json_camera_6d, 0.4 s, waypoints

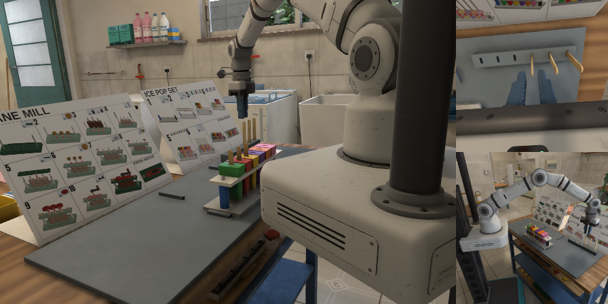R 53 -133 1231, 5 96 27, 51 -26 82, 17. Base. Camera 1171, -5 -96 -26
{"arm": {"position": [0.053, -0.133, 1.231], "rotation": [-0.860, -0.095, 0.502, 0.508, -0.257, 0.822], "gripper": 0.017}, "base": [0.000, 0.000, 0.000]}

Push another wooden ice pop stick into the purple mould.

{"arm": {"position": [0.057, -0.097, 1.240], "rotation": [-0.860, -0.122, 0.495, 0.509, -0.258, 0.821], "gripper": 0.017}, "base": [0.000, 0.000, 0.000]}
